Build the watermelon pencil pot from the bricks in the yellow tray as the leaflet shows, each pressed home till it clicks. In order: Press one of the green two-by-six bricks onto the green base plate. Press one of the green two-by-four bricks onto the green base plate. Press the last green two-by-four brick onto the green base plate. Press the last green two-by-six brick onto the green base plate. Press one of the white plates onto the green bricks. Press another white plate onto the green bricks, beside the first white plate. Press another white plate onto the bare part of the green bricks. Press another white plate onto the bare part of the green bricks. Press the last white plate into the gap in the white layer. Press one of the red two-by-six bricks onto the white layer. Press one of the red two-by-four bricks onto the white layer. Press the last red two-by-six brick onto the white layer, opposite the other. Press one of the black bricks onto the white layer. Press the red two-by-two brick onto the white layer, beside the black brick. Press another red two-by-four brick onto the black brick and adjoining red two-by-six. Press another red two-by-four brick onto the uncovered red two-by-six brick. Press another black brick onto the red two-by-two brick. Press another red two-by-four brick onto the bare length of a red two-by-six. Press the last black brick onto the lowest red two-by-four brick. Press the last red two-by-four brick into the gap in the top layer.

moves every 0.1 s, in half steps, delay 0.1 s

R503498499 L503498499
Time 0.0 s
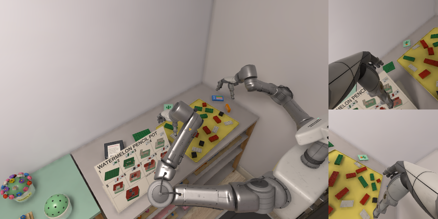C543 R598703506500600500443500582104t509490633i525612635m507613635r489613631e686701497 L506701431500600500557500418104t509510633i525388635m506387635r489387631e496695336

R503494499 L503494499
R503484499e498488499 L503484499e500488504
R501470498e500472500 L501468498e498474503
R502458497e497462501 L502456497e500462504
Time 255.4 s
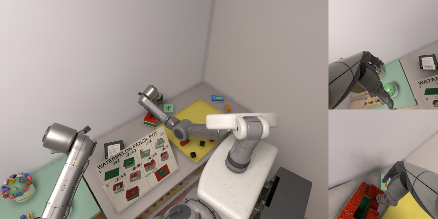C543 R484749530500600499537501593025t514522634i516580635m506547580r489544571e528717439 L403666362500600500579500438104t509510633i525388635m506387635r489387631e422660269

R504444500e496448504 L504444498e498454508
R504450500e496450504 L504450500e498458508
R502458500e498452504 L502458500e498462506
R502462498e498454504 L502462500e498464504
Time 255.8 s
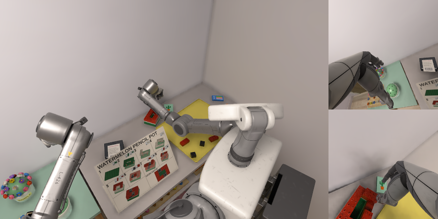C543 R484738530500600499537501593025t514522634i516580635m506547580r489544571e528707439 L404655362500600500579500438104t509510633i525388635m506387635r489387631e422650269

R502456498e498454504 L502456500e498462506
R504460498e498454504 L504458500e498464506
R504456500e498452504 L504456500e498460506
R504458500e498452504 L504458500e498462504
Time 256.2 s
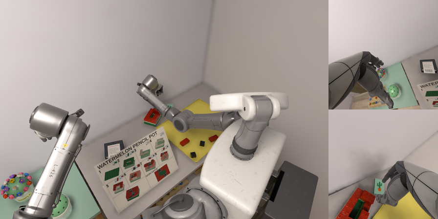C543 R484729530500600499537501593025t514522634i516580635m506547580r489544571e528699439 L403646362500600500579500438104t509510633i525388635m506387635r489387631e422642269

R502458500e498452504 L504460498e498464504
R502460498e498454504 L504460498e498464506
R502462498e498454502 L504462500e498464504
R504474500e498458502 L504472500e500470502
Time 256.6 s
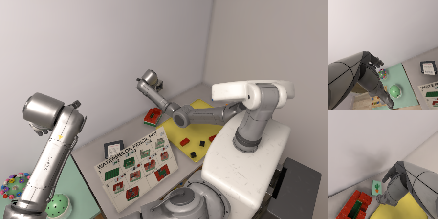C543 R484720530500600499537501593025t514522634i516580635m506547580r489544571e528690439 L403637362500600500579500438104t509510633i525388635m506387635r489387631e422633269

R504488500e498474502 L504486500
hold
L502498500
hold
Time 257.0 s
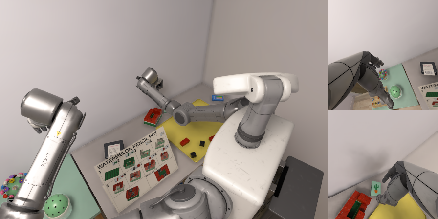C543 R484718530500600499537501593025t514522634i516580635m506547580r489544571e528685439 L404635362500600500579500438104t509510633i525388635m506387635r489387631e422628269

hold
R510500488500498500500t500498500i500502500
R519508474500496500500
R533520455500492500500i500501500
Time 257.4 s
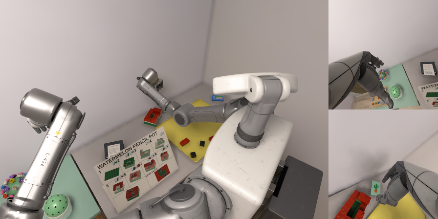C543 R485718529500600499536501593026t514521634i516581635m506547580r489544571e528686438 L403635362500600500579500438104t509510633i525388635m506387635r489387631e422628269

R544526435500490500500
R552532421500488500500
R556536415500486500500
R560538414500486500500e564572432
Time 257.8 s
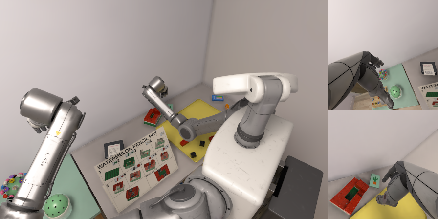C543 R494725514500600500528500596027t514520634i516581635m506547580r489544571e535701425 L403635362500600500579500438104t509510633i525388635m506387635r489387631e422628269

R560538414500486500500e579568444
R560540416498486498500e593562454
R558540413498486498500e607554467
R558538413498484500500e621546475
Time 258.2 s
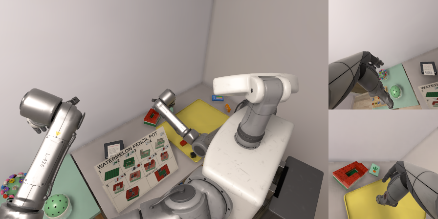C543 R507733495500600501518499598027t514520634i516581635m506547580r489544571e553717411 L403635362500600500579500438104t509510633i525388635m506387635r489387631e422628269

R558540413498484500500e627536481
R560540414498486500500e630526487
R560540414496486500500e632516493
R558540413496484500500e630504493
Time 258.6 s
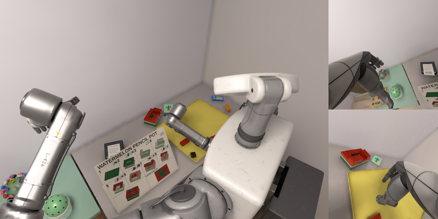C543 R519741476500600502507498600027t514520634i516581635m506547580r489544571e581725405 L404635362500600500579500438104t509510633i525388635m506387635r489387631e422628269

R560540412498484500500e615500471
R560540414498486500500e597498446
R558538411498486500500e590494434
R556538413498486500500e586488428
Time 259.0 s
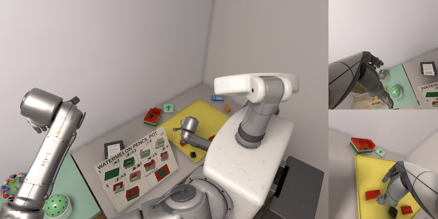C543 R531750457500600501495499600027t514520634i516581635m506547580r489544571e607726398 L404635362500600500579500438104t509510633i525388635m506387635r489387631e422629269

R556540415498486500500e580484418
R552544425498486502500
R544548437498488502500
R527542461
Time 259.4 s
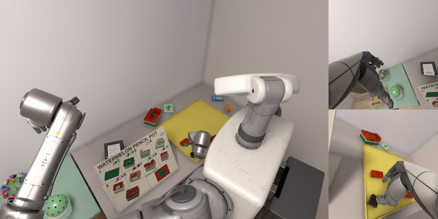C543 R543759440500600501485499599027t514520634i516581635m506547580r489544571e625722381 L404635362500600500579500438104t509510633i525388635m506387635r489387631e422629269

R512532482500498500500
R504516496
hold
hold
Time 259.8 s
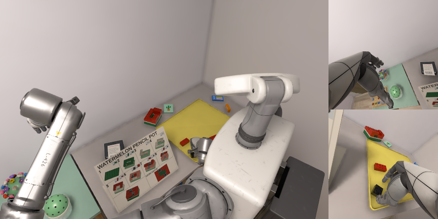C543 R545765436500600501483499599027t514520634i516581635m506547580r489544571e631720376 L403635362500600500579500438104t509510633i525388635m506387635r489387631e422629269

hold
hold
hold
hold
hold
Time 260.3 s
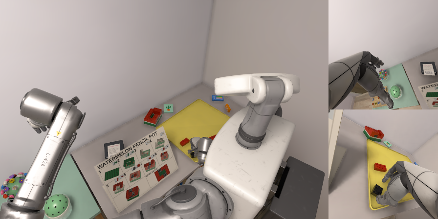C543 R545765436500600501483499599027t514520634i516581635m506547580r489544571e631720376 L403635362500600500579500438104t509510633i525388635m506387635r489387631e422629269

hold
R504500500
hold
R502500502
hold
R502500500
hold
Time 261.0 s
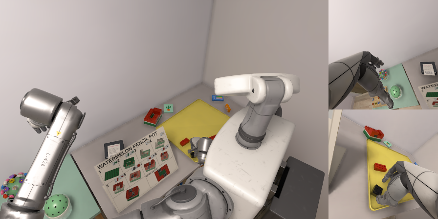C543 R545765436500600501483499599027t514520634i516581635m506547580r489544571e631720377 L403635362500600500579500438104t509510633i525388635m506387635r489387631e422629269

R502504500
R502510502
R502518504
R502526504500498500500
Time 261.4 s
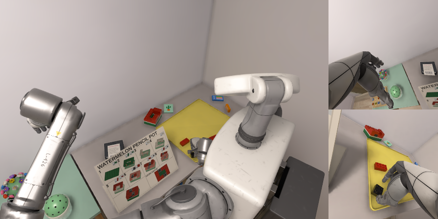C543 R545767436500600501483499599027t514520634i516581635m506547580r489544571e631720377 L403635362500600500579500438104t509510633i525388635m506387635r489387631e422629269

R502528502t501503500i500497500
R502524502t501505500i500495500e500502508
R502516500e500502508
Rt501504500i500495500
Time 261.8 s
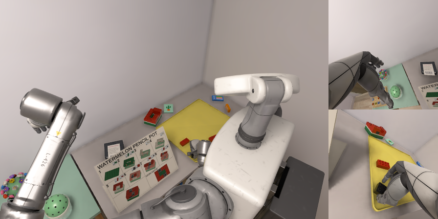C543 R545772437500600501482499598022t514524634i517578635m506547580r489544571e631720377 L403635362500600500579500438104t509510633i525388635m506387635r489387631e422629269

Rt501503500i500495500
Rt500503500i499495500
Rt500503500i499495500
Rt501503500i500495500
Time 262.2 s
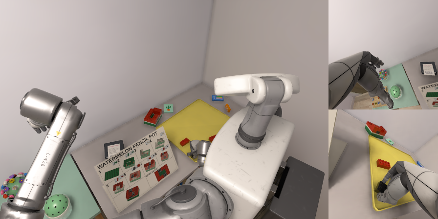C543 R545773437500600501482499598017t515527634i516573636m506547580r489544571e631720378 L403635362500600500579500438104t509510633i525388635m506387635r489387631e422629269

R502492500t500504499i501494498
R502482500t501513497i502486496m500501498r500500497
R498464506t502522493i503478492m501500496
R492444514500496500500t502524492i503478492r500500497
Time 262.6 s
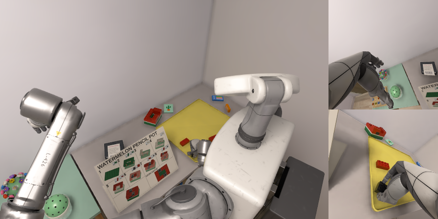C543 R545770437500600500482500598015t515528634i517571635m506547578r489544570e631720378 L403635362500600500579500438104t509510633i525388635m506387635r489387631e422629269

R477442533500488500500t502524493i504477492m500500497r500500497
R460458561500478500500t502523493m500500497r500500497e476508585
R448474579498474500500t502523493m500500497r500500497e471506607
R444480585498472500500t502524493m500500497r500501497e467500609
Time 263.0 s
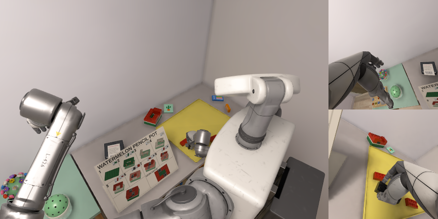C543 R538760446500600501471499596014t515529634i517570635m507547574r489544566e628721387 L403635362500600500579500438104t509510633i525388635m506387635r489387631e422629269

R444484585500470500500t502524493m500500497r500501497e467494605
R444484585502470502500t502524493m500500497r500501497e467488603
R444484583502472502500t502524493m500500497e467482599
R446484583500472502500t502523493m500501498r500501498
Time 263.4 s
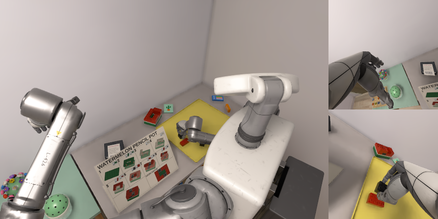C543 R525757465500600500450500587014t515529634i517571635m507547570r489545562e621720411 L403635362500600500579500438104t509510633i525388635m506387635r489387631e422629269

R444484583500472502500t502523493m500501498
R444486585500470502500t502524493m500501499r499501499
R444486585500470502500t502524493m500501499
R444484585502472502500t502524493
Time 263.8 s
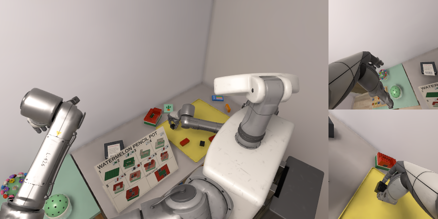C543 R512754484500600500432501574014t515529634i517571635m507548568r489546560e612714431 L403635362500600500579500438104t509510633i525388635m506387635r489387631e422629269

R444484583502472502500t502524493r500501500
R444486583500472502500t503524492
R444486583500472502500t503524492
R444486583500470502500t503524492
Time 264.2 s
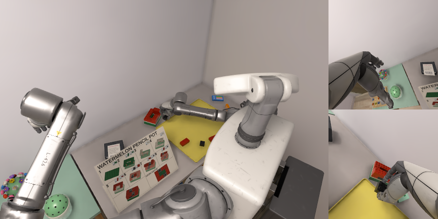C543 R499751502500600500418500558015t515529634i517571635m507549568r489547560e601704449 L404635362500600500579500438104t509510633i525388635m506387635r489387631e422628269

R448492579500472502500t503523493
R452502571502476500500t503523493
R465512551502482500500t503523493
R483518526502490502500t503523493
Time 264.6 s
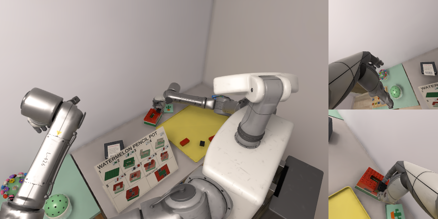C543 R487750519500600500408501540015t515529634i517571635m507549568r489547560e586693461 L404635363500600500579500438104t509510633i525388635m506387635r489387631e422628269

R498518508t503523493
Rt503523492
R502500498t503523492
Rt503523493
